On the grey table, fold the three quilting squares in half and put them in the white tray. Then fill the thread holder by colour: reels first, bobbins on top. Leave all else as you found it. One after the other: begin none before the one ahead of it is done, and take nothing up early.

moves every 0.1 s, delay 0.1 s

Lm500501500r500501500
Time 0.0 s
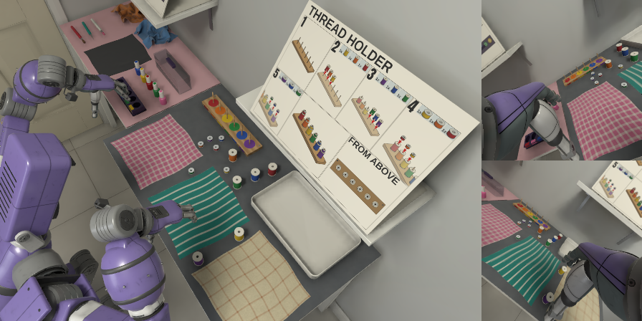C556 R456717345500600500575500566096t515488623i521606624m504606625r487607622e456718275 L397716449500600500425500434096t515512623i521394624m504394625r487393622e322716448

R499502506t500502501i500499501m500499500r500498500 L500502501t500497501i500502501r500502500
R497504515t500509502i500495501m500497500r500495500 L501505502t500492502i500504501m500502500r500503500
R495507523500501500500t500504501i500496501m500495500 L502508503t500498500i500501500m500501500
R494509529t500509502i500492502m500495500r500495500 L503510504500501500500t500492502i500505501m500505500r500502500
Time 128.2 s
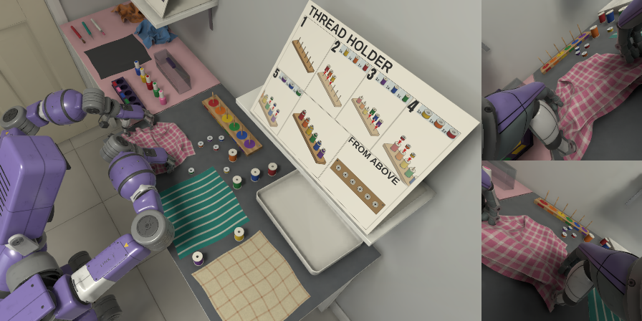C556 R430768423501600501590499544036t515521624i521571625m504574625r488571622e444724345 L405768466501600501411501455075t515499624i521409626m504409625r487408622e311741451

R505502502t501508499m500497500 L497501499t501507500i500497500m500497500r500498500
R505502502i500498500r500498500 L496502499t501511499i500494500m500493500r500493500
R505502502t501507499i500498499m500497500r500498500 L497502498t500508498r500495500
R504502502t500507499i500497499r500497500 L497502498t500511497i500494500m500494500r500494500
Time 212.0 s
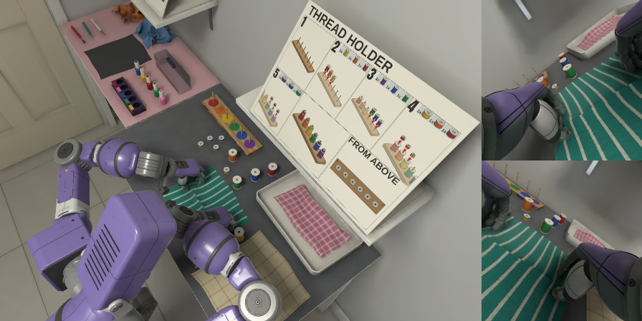C556 R484767367503600502585496553027t515526625i521568626m504568625r488569622e514719299 L461768406504600502415504447028t515475624i521432625m504432625r487431622e368740415

R499503499t500501499i500501500m500501500r500501500 L497502498i500497500m500497500r500497500
R498503499500500500500t500495499i500506500m500506500r500506500 L497502498t500515500i500493500m500493500r500493500
R497502498t500496500i500501500m500501500r500501500 L497502498t500511500i500497500m500497500r500497500
R497502498t500488500i500506500m500506500r500506500 L496502498500500501500t500514500i500493500m500494500r500494500
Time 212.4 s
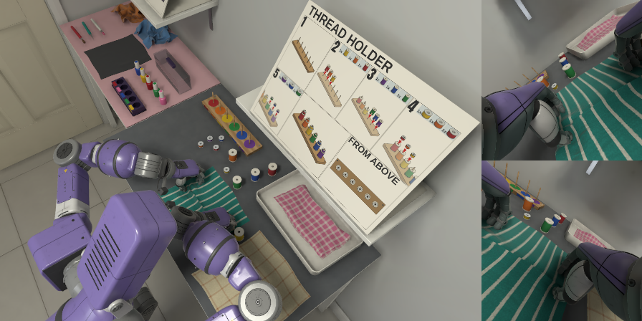C556 R483768367503600502585496552030t515527623i521572626m504572625r487573622e514719299 L460768406504600502415504447042t515483624i521426625m504426625r487425622e367740414

R497501498t499490501i500502500m500502500r500502500 L496502498t500511500i500497500m500497500r500497500
R496501498t499483501i500507500m500507500r500507500 L496502498t500513500i500494500m500494500r500494500
R496501498t499488501i500502500m500502500r500502500 L496502498
R496502498t500482500i500506500m500506500r500506499 L496502498t500511500i500495500m500495500r500495500
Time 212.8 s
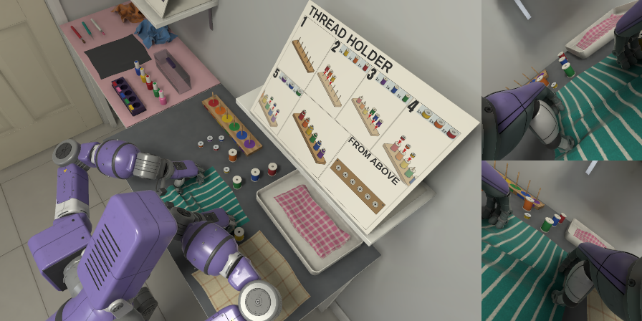C556 R482768366503600502585496552044t515519623i521577626m504578625r487578622e514719299 L459768405503600502415504447056t515491624i521420625m504420625r487420622e367740414

R496502497t500487500i500502500m500502500r500502500 L496502498t501510500i500496500m500496500r500496500
R495502497499500501500t500482500i500507500m500507500r500507500 L496502498t501510500i500496500m500496500r500496500
R496502498i500503500m500503500r500503500 L496502497i500496500m500496500r500496500
R496502498t500484499i500506500m500506500r500505500 L496502497t500507499
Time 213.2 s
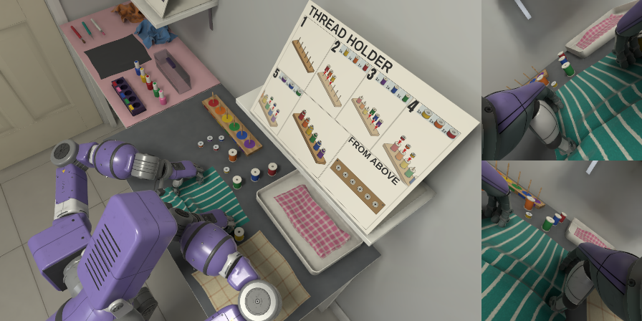C556 R481768365502600501585497552060t515508624i521583626m504583625r487584622e514719300 L457768405503600502415504447067t515497624i521415625m504415625r487414622e365740414

R496502498t501487499m500504500r500504500 L497502498t500506499i500498500m500497500r500497500
R496502498i500504500r500504500 L497502498499500501500
Rt500495500m500502500 L497502498i500498500
R498501498t500498500 Lt500504499
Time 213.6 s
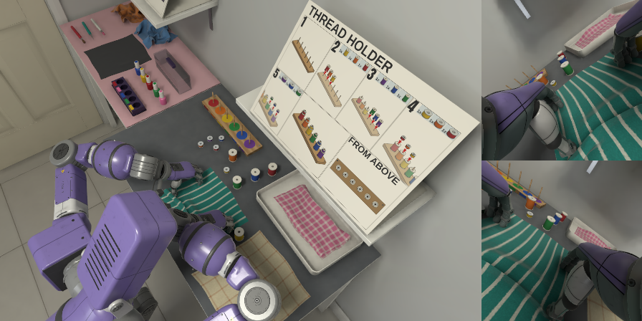C556 R480768365502600501585497552075t515498624i521588626m504587625r487588622e513719300 L456768404502600501415502447072t515499624i521412625m504412625r487411622e365739414

Rt500499500r500501500 L498501499t500502500i500501500r500501500
R498501499t500500499 Lt500494501i500504500m500502500r500506500
Rt500501500 Lt501489501i500507500m500504500
Rt500501500 L499501500t501487501i500507500r500505500
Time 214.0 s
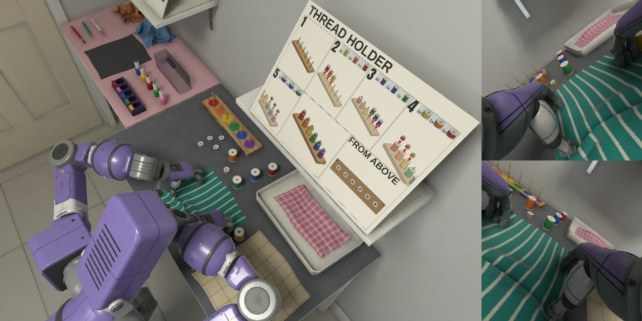C556 R479768364502600501585497552074t515500624i521588626m504588625r487589622e513719300 L456768403502600501415502447070t515498624i521414625m504412625r487415622e364739413

Rt500502500 Lt501489500i500504500m500503500r500503500
R500499500t500502500 L501499501t500492500m500503500r500504500
R500497500t500504500r500499500 L501498501t500501500i500493500m500497500r500494500
R501496500t500506501i500499500m500498500r500494500 L501496500
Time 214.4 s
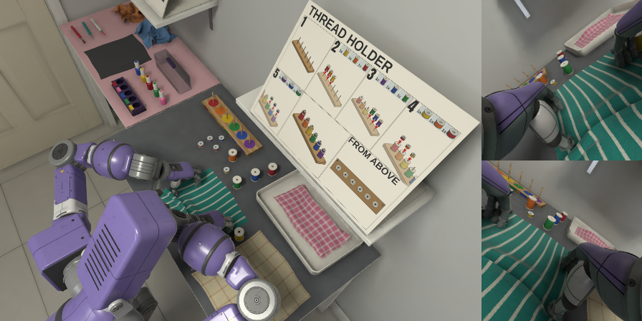C556 R479768364502600501585497552072t515502624i521588626m504588625r487589622e513719300 L456768403502600501415502447056t515489625i521419625m504416625r487419622e364739413

R501496500t500504501r500498500 L500495500t500503500i500497500m500498500r500496499
R501497501t500504501i499500500m500499500r500496500 L501497501i500499500r500499499
R502499502t500507500i500498500m500499500 L502499502t500498500i500502500m500503500r500502500
R503500502t500503500i500497500m500497500r500498500 L503500502m500501500r500505500
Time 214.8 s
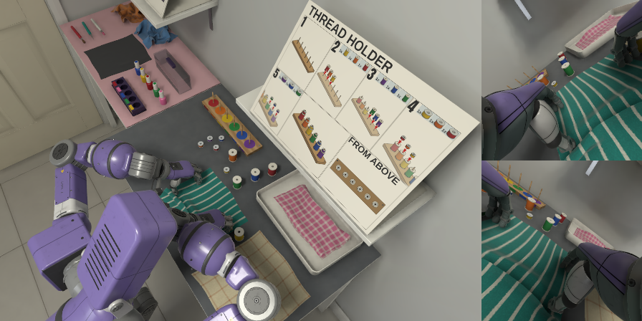C556 R480766365503600501585497552065t515507625i521588626m504587625r487585622e513718300 L456766404502600501415502447064t515493625i521414625m504414625r487413621e365739414

R503500502t500502500m500495500r500497500 L503500501t500494500i500504500m500502500r500506500
R503500501t500503500i500496500m500495500 L503500501t500497500i500504500m500505500r500504500
R503501501m500495500r500496500 L503501502t500497500i500505500r500503500
R502501501i500496500 Lt500500499i500501500m500501500
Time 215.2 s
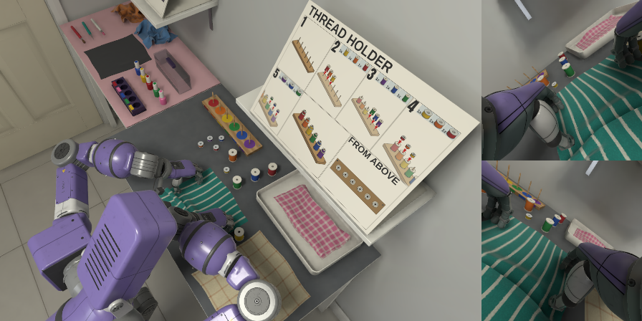C556 R481766365503600501585497552056t515512625i521583626m504582625r487582622e513718300 L457766404502600501415502447056t515489625i521418625m504418625r487419621e366739414

R501501501t500500499i500499500m500499500 L501501501t500495500i500503500m500501500
R500502501t500505499i500497499m500498499 L501502500t500499500i500502500m500502500
R500504500t500501500i500499500m500499500 L501504500t500498500m500502500
R500505500t500505500i500496500m500498500 L500504500
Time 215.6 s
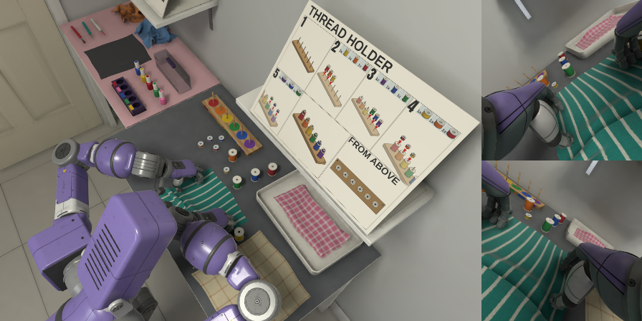C556 R481767366503600501585497552049t515515624i521580625m504579625r487579622e513719300 L458767405502600501415502447050t515486625i521421625m504420625r487421621e366739414

R500504500t500499500i500499500m500501500 L499504500
Rm500501500
Rt500499500m500501500 Lr500502500
R501502500m500499500 L501502501m500501500r500501500
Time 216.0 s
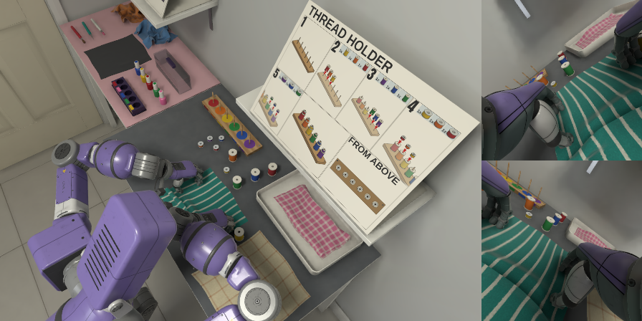C556 R481768366502600501585497552048t515516624i521579625m504579625r487579622e514719300 L458768405502600501415502447049t515485624i521421625m504421626r487421621e366740414

R501502501t500502500i500497500m500497500r500497500 Lt500498500i500503500m500503500r500502500
R502502501t500503500i500498500m500499500r500494500 L502502501t500496500i500502500m500501500r500505500
R502502501t500508500i500496500m500499500 L502502502501500499500t500491499i500505499m500502499
R503502502t500505500m500497500r500498500 L503502502t501486498i500506499m500503499r500504500
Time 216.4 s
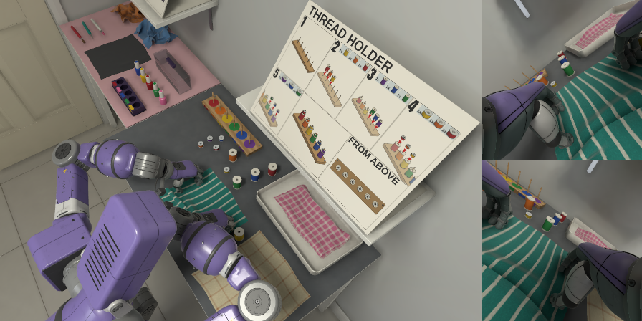C556 R482768366502600501585498552047t515515624i521577625m504577625r487575622e514719300 L458768405502600501415502447048t515486624i521423625m504422625r487425622e366740414

R503502502m500499500r500497500 L503502502t500489499i500504500
R503502502501500499500t500501500i500498500m500499500r500499500 Lt501489499i500504500m500504500r500503500
R503502501t500504500i500499500r500497500 L502501501t501491499i500505500m500504500r500504500
Rt501510499i500497500m500498500r500497500 Lt501491499i500505499m500504500r500504500
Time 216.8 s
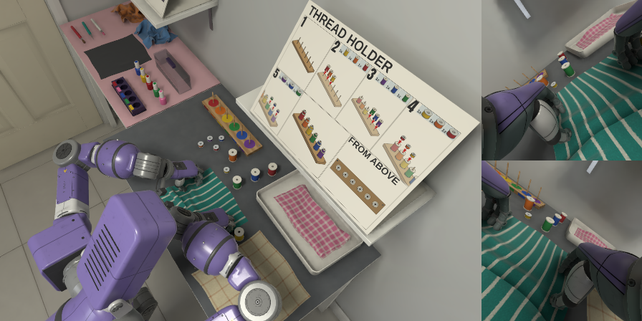C556 R482768366502600502585497552046t515513625i521574625m504575625r487572622e514720300 L459768405503600502415503447031t516474623i521430625m504427625r487429622e367740414

Rt501516498i500495499m500497499 L501501501t499508502i500496501m500499501r500497500
Rt501517498i500494499 Lt499512502
R501502501t500502500i500499500m500500501r500501500 Lt498514502
Rt499498501i500504501m500500501r500504500 Lt498512501i500499500
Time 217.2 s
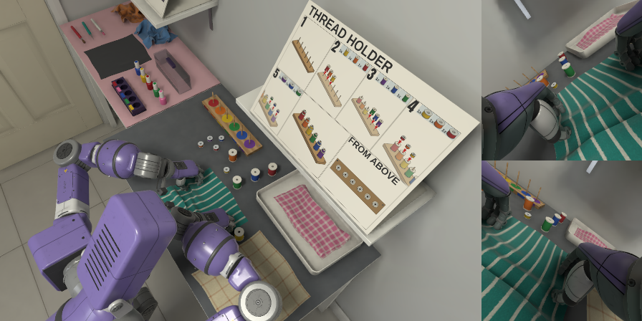C556 R483768366502600502585497552032t516523624i521568624m504573624r487570622e514720299 L459768405503600502415504447032t516475624i521427626m504427626r487427622e367740414

Rt499497501i500505501 Lt499511501
hold
Rt499497501 Lt499509501
R500500500 L499500500
R500499500 L499499500
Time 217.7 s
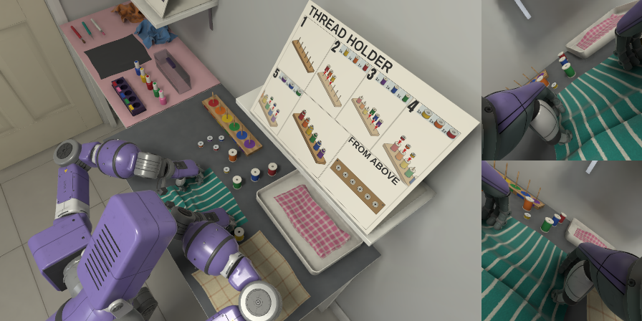C556 R483768366503600502585497552036t515522624i521573626m504573625r487574622e514720299 L459768406503600502415504447038t515480625i521427626m504427626r487426622e367740414

R500498500499500500500t499497500 L499498500t499505500
R499497500t500496500i500501500m500501500r500501500 L500497499t500503499i500498500m500499500r500498500
Rt500498500 L499498499t501496499
R499499499i500503500m500503500r500503500 Lt501498500i500495500m500495500r500495500
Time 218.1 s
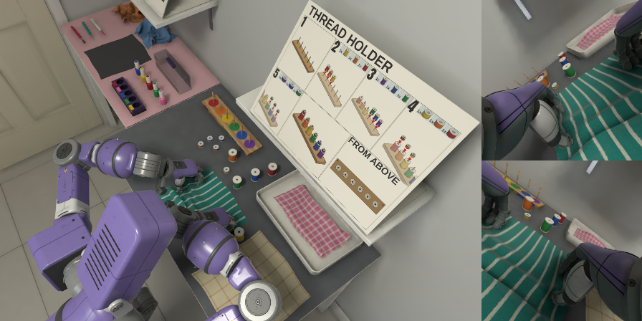C556 R483767366502600501585497552040t515519625i521573626m504573625r487574622e514719299 L459767405503600502415503447046t514487625i521427626m504426626r487426622e367740414

R498500498t500498500i500504500m500504500r500504500 L497500499499500501500t501498500
R497500498i500503500m500503500 L496500498t500501500i500496500m500496500r500496500
R496500498t500494500i500506500m500506500r500506500 L496500498500500500500t500504500i500495500m500495500r500495500
R496500498t500498500i500502500m500502500r500502500 L496500497t500503500i500497500m500497500r500497500
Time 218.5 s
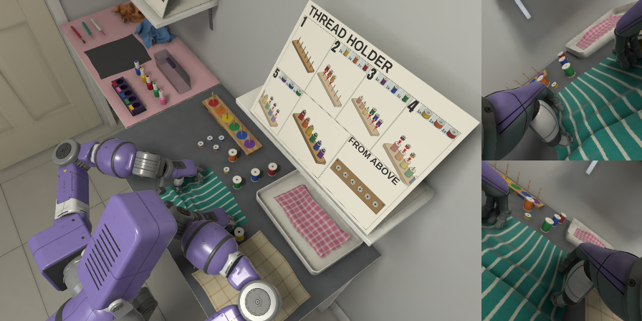C556 R482767366503600501585497552046t515517625i521577626m504577625r487578622e514719300 L458767405502600501415502447048t515485625i521422626m504422626r487421622e367740414

R496501498t500494500i500506500m500506500r500506500 L496500497t500507500i500493500m500493500r500493500
R497501498t501498500i500502500m500502500r500502500 L497500498t500503500i500497500m500498500r500498500
R498500498t501494500i500506500m500506500r500506500 L497500499t500506500i500495500m500494500r500495500
R498500499 L498500499
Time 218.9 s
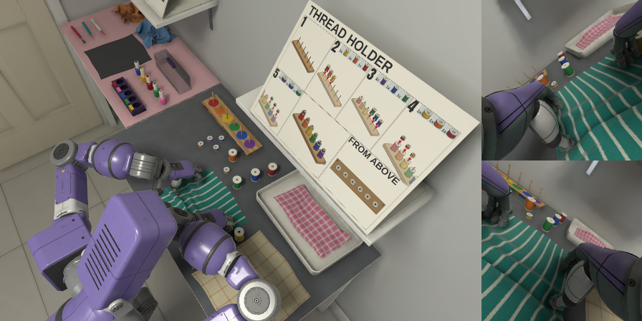C556 R480767365503600501585497552056t515511625i521583626m504583625r487583622e513719300 L456767404502600501415503447061t515491625i521415626m504415626r487415622e365740414

Li500497500
L500501500
R501502500 L500502500
R500503500 L500503500
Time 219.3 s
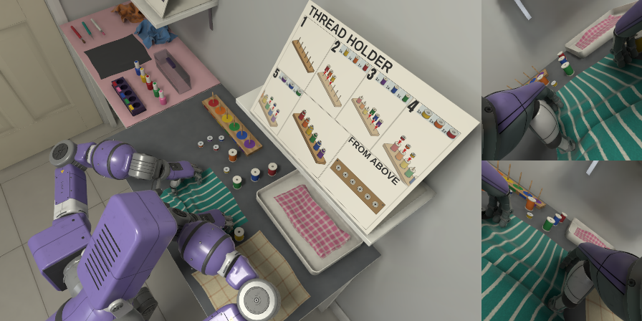C556 R480767365503600501585497552064t515507625i521586626m504587625r487587622e513719300 L456767404502600501415503447068t515495625i521412626m504412626r487412622e364739414

R500504500 L500503500
R500503500t500500499 L500503500
hold
hold
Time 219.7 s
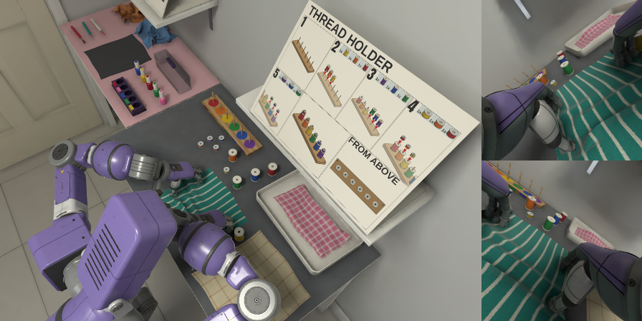C556 R480768365502600501585497552064t515508624i521587626m504587625r487587622e513719300 L456768403502600501415503447068t515495625i521412626m504411626r487412622e364740413

Rt500499500
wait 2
Rt500502500i500497500m500497500r500497500 Lt500497500i500502500m500504500r500503500
R501502500t500505500i500499500m500499500r500494500 L501502501i500501500m500501500r500504500
R502502501t500503500i500499500m500498500r500499500 L502502501t501493500i500503500m500502500r500504500
Rt500506500i500496500m500495500r500495500 L503502502t500496500i500503500m500504500r500504500
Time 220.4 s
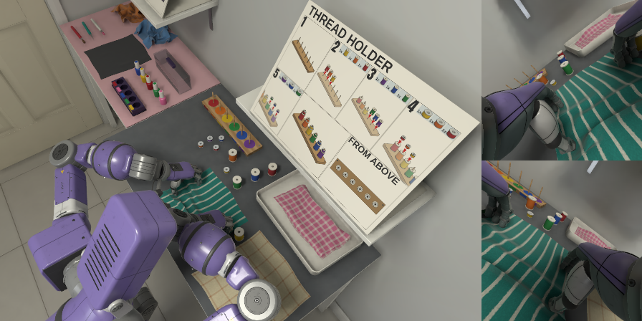C556 R480768365502600501585498552062t515508624i521585626m504585625r487584622e513719300 L456768403502600501415502447066t515495625i521413626m504414626r487414622e364740414

R503502502 Lt500495500i500504500m500505500r500505500
R504502502t500502501i500496500m500495500r500495500 L503501502t500492500i500504500m500505500r500505500
R504502502501500499500i500495500m500495500r500496500 L503501502t500488500i500504500m500505500r500504500
R504502502t500502500i500495500m500495500r500495500 L504502502501500499500t500488500i500504500m500506500r500505500
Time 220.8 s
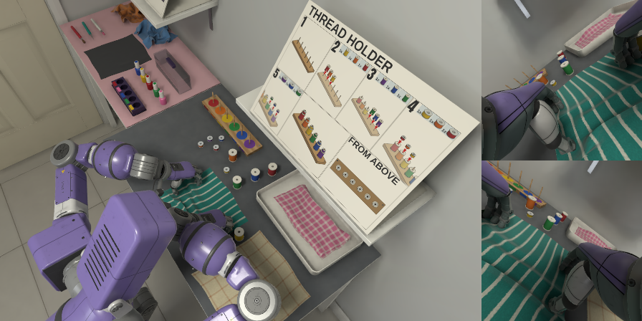C556 R480768365502600501585498552059t515506624i521581626m504580625r487579622e513719300 L457768404502600501415502447061t515494624i521417626m504418626r487420622e365740414

R503502501t500501500i500495500m500496500 L503502502i500505500m500506500
R503502502t500506500i500498500m500499500r500496500 L503502502t501493500i500505500m500505500r500504500
R504502502t500504500i500497500m500498500r500498500 L504502502t501495500i500506500
Rt500503500i500499500m500499500r500497500 L504502502t501495500i500505500m500503500r500503500
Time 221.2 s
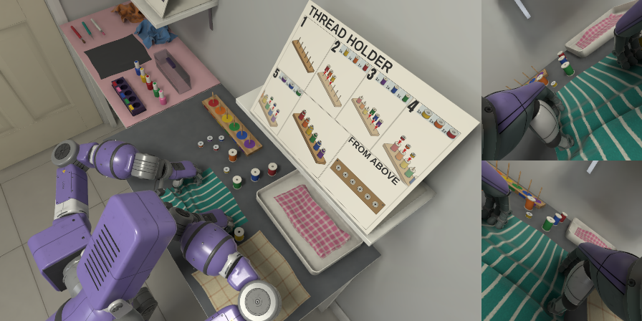C556 R481768366502600501585497552057t515503624i521575626m504575625r487574622e514720300 L457768405502600502415503447049t514488625i521423626m504425626r487425622e366740414

R504502502t500508500i500496499m500498499r500496500 L503502502
Rt500505501i500497500m500498500r500499500 L503502502500500499500t501491500i500502500m500502500r500502500
R503501502t500506501i500498500m500499500r500497500 L503502502t501497500i500502500r500503500
R503501502t500511501i500497500m500498500 L503502502t501492499i500505499m500503499r500507500
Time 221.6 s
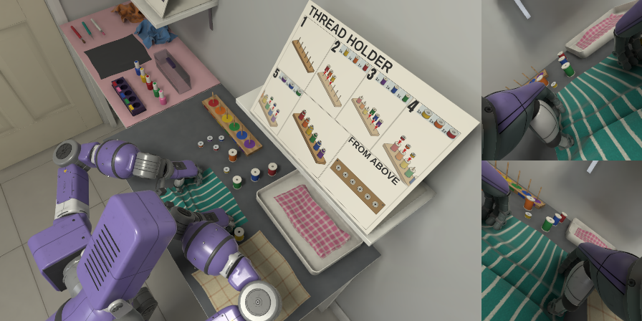C556 R482768366502600501585498553055t515502624i521572625m504573625r487570622e514720299 L459768405503600502415503447045t514488625i521428626m504428626r487428622e367740414

Rt500504500i500499500m500498500r500500499 Lt501487499i500507499m500504499
R503502501501500498500i500499500m500499500r500499500 L502502502t501484498i500508498m500505499r500505500
Rt500509500i500496499m500498500r500497500 Lt501486498i500507499m500505499r500504500
Rt500507500i501500500m500499500r500501500 Lt500498501i500494501m500497501r500494500
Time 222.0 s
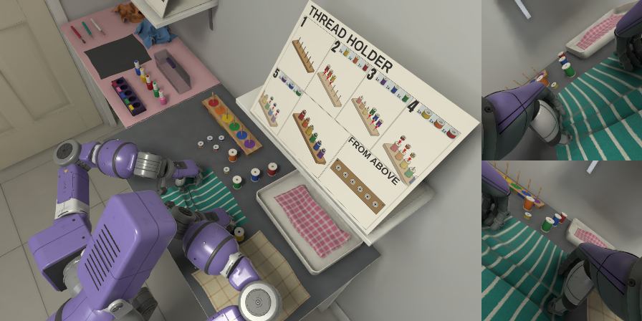C556 R483768367503600502585497553053t515502624i521570625m504571625r487569621e514720299 L459768406503600502415503447030t515479624i521436624m504432625r487435622e367740414

R501502501t500505500i501500500r500501500 L501501500t499502501
Rt500510501i500497500m500498500r500497500 Lt499504502
Rt500508501i499499500m500499500r500497500 Lt499505501m500499500
Rt501514500i499497499m500498499r500496500
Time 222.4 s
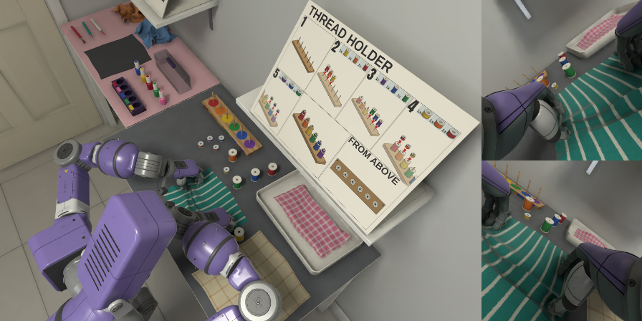C556 R483768367503600502585496553052t515502624i522568625m504570625r487568622e514720299 L460768406503600502415504447029t515474624i521430625m504430626r487430622e367740414

Rt501518499i500495499m500497499 Lt499505501
Rr500499500 Lt499506501
Rt500505500i500501501m500500501r500504500
Rt500508500i500499501m500497501r500499500 Lt499507500
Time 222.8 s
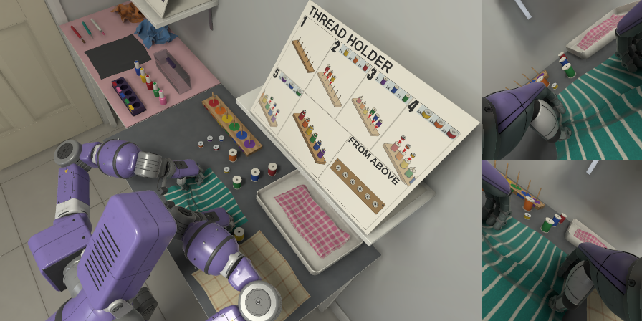C556 R483768367503600502585497553038t515511624i521563624m504566624r487564622e514720299 L460768406503600502415504447029t515474625i521430625m504430625r487429622e367740414

Rt501513499i500495499m500495499r500494500
Rt500509500i500506500m500504500r500504500 Lt499508500i500499500m500499500r500499500
R500502499t500508500i500499500m499500500r500502500 L499502499502500498500
R498502498501501498500t500511500i500508501m500506501r500507500 L498501499503501496500i500499500m500498500r500499500
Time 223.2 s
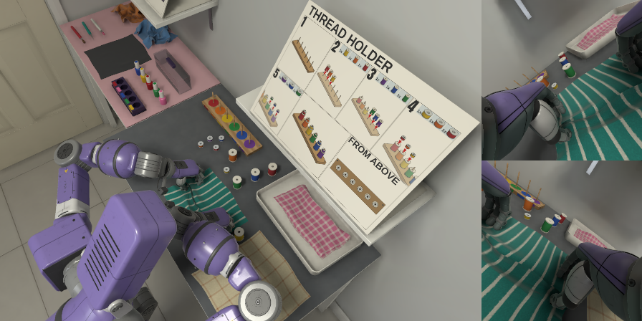C556 R483768367503600502585496553034t515514624i521562624m504564624r487563622e514720299 L460768406503600502415504447033t515478624i521429625m504430625r487429622e367740414

R496502497502501497500t500512500r500504500 L497501498503500494500t500506501m500499500
R494502497502500497500t500512499 L496500498504500493500
R494502496501500497500t500510499 L496500498504500493500
R494502496501500497500t500508499 L496501498504500494500
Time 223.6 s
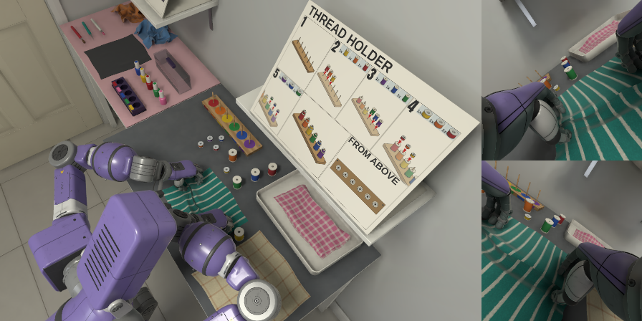C556 R481767366505600504585493552033t515522625i521570625m504570625r487570622e513719300 L459767405511599507416513448035t514478624i521429625m504428625r487428622e363741413

R495502497501500497500 L495501497503500495500t501505501
R496501498501500498500t500503500i500499500m500499500r500499500 L495501497502500496500t500503500i500501500r500501500
R497501498 L496502497501500498500t500502500m500501500
R498501499t500499501i500498500m500498500r500498500 L497502497t500499500i500502500m500503500r500502500
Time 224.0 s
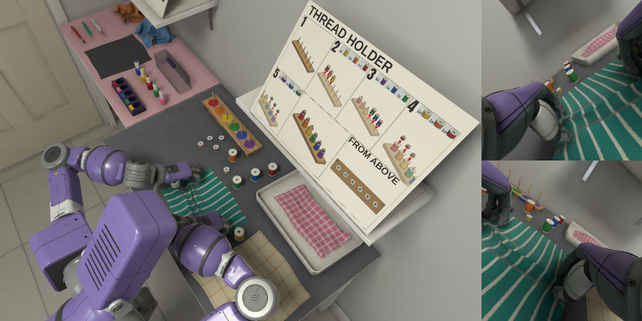C556 R479767364509600505585490552025t515530624i521570625m504570625r487571622e512718301 L458766405519598511417522449035t515478624i521429625m504428625r487428622e358740411

R498501499t500496501 L496502498t500498500m500501500r500506500
Rt500496501i500498500m500498500r500498500 L495502498t501494499i500504499m500502499
R498501499t500495501m500498500 L496502498t501490498i500507499m500503499r500505500
Rt500496501i500498500m500498500r500498500 L497501498t501491498i500507498m500504499
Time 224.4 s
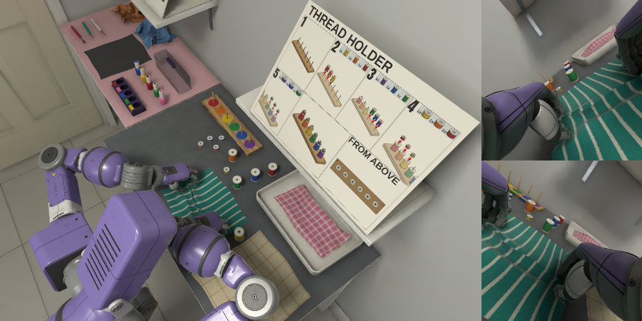C556 R478767364509599505585490552021t515532624i521568625m504568625r487568622e512718302 L456767404519597512417522449027t515472623i521431625m504430625r487433622e356740410

R499501499t500499501m500499500r500494500 L498500499t500493499i500505499r500502500
Rt500497501m500499500r500498500 L499500500t500498500m500503500r500503500
Rt500496501i500499500m500499500 L500501500498500503500t499507503i500496502m500500501r500498500
Rt499495501 L500502500497500506500t499505502i500497501r500502500
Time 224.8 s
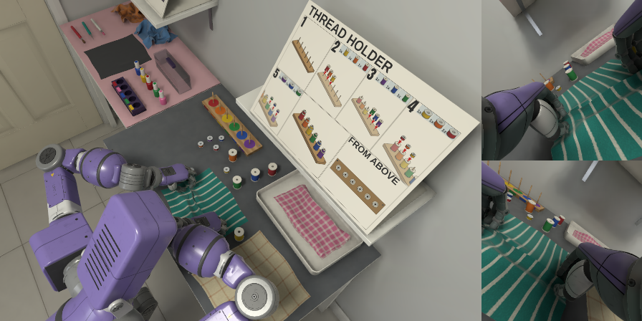C556 R478767364509599505585490552018t515533624i521566625m504566625r487564622e512718302 L455767403519597512417522449012t516464622i521438624m504434624r487437622e355740410

Rt499494501 L501501500496500507500t499506502i500498501m500500501r500498500
R499502500t499493501 L501502500496500507500t499506501
Rt499493501 L500501500497500505500t499507501m500501500
Rt499492501 L500501500t499508501r500499500
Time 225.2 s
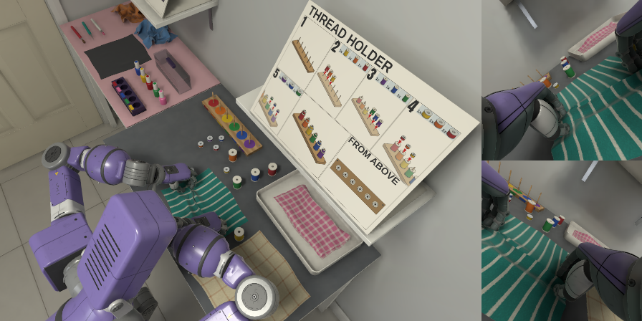C556 R478767364509599505585490552018t515532624i521565625m504565625r487565622e512718302 L455768403510599506416512448017t515467624i521435625m504434626r487436622e359740412

Rt499491502 Lt500507501
Rt499491502 Lt500507501
Rt499490502
hold
Rt500489502 Lt500506502
Lt500509502i500496500m500497500r500496500
Rt500488502 L499502499t500511501m500496500
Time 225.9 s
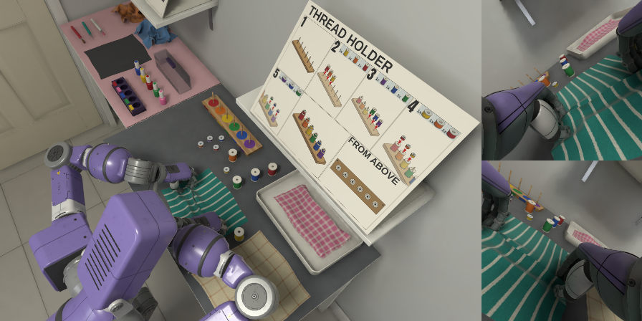C556 R478767364509599505585490552019t515531624i521565625m504565625r487565622e512718302 L455767403508600505415510448021t515471624i521435625m504435625r487435622e361740412

L498502499t500510501i500498500m500498500r500498500
Rt499488502 L497502498t500515500i500495500m500495500r500495500
Rt499488502 L497502498t500512501i500498500m500498500r500498500
Rt499487502 L497502498499500501500t500516500i500493500m500493500r500493500
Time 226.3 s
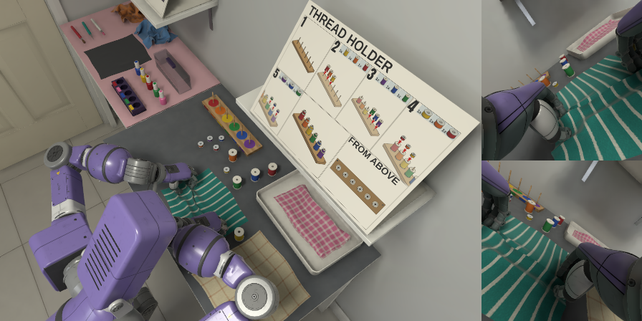C556 R478767364509599505585490552020t515530624i521565625m504565625r487565622e512718302 L455767403508600505415510448030t515476624i521431625m504431625r487430622e360740412

L496502498t500512500i500497500m500497500r500498500
L496502498t500516499i500493500m500493500r500494500
L496502498t500512500i500498500m500498500r500497500
L496502498t499513500i500495500m500495500r500494500
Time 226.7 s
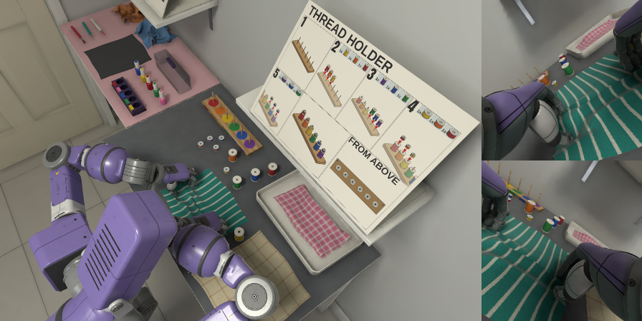C556 R478767364509599506585490552021t515529624i521565625m504565625r487565622e512718302 L453767402507600504415508448045t515485624i521425625m504425626r487425622e359740412

Rt500487501 L496502498500500501500t499512500i500495500m500495500r500495500
L497502498
L497502498t500510499i500497500m500497500r500497500
L497502498t500507499
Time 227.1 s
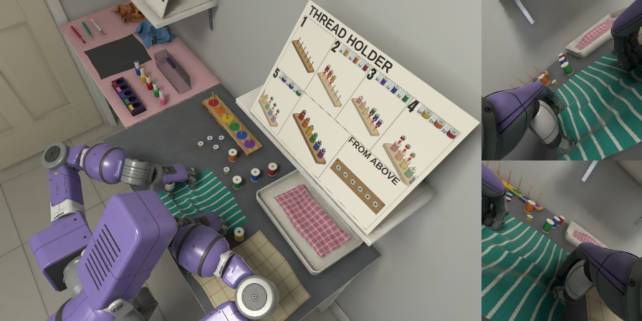C556 R478767364509599505585490552023t515528624i521565625m504565625r487565622e512718302 L452767401506600504415508448059t515493624i521419625m504419626r487418622e359740411

L497502498t500503500i500501500m500501500r500501500
Rt500490502 Lt500493501i500504500m500503500r500507500
L499502499499500500500t501488500i500507499m500504499
Lt501486500i500507499m500504499
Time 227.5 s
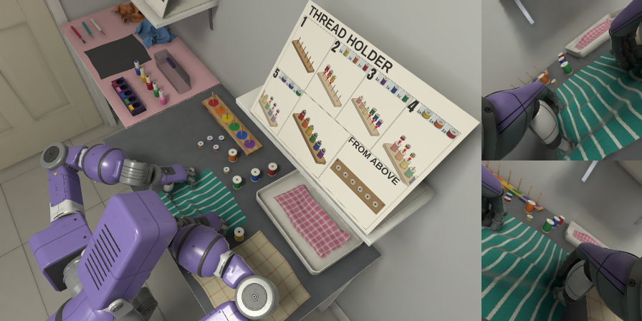C556 R478767364509599505585490552023t515527624i521565625m504565625r487565622e512718302 L451767401506600504415507448059t515493624i521419625m504419626r487420622e358740411

Lt501498500i500497500m500498500r500495500
Rt499490501 L500501500t500498500i500500501m500501500r500498500
L499502500t501494500i500504500m500503500r500504500
Rt499491501 L497502499t501489499i500508499m500505499r500508500
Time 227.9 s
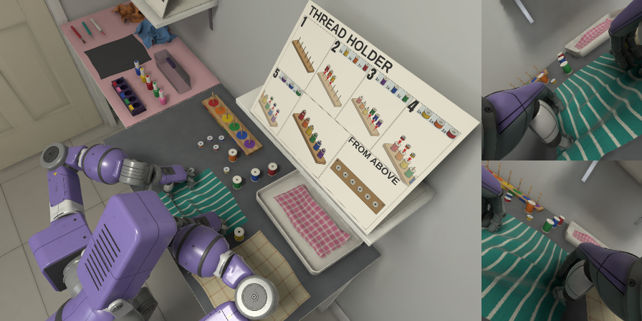C556 R478767364509599505585490552023t515527625i521565625m504565625r487565622e512718302 L451767400506600503415506447052t515488624i521422625m504420625r487420622e358740411

L497502498t501486499i500508499m500505500r500507500
L497502498501500499500t501487498i500506499m500505499r500505500
L496501498t501489499i500505500m500505500r500505500
L496501498t500492499i500505500m500505500r500505500
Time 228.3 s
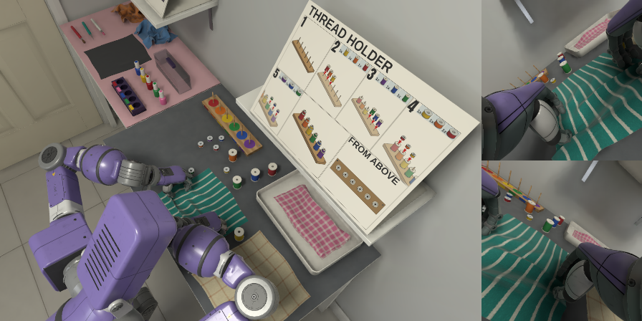C556 R478767364509599505585490552023t515527624i521565625m504565625r487565622e512718302 L450768400506600503415507448032t515477624i521432624m504427625r487429622e357739411

Rt500492501 L497500498t500494499i500505500m500505500r500505500
Lt500494499i500506499m500505500r500505500
L499500500t500497500m500504500r500505500
Lt499508502i500493501m500498501r500495500
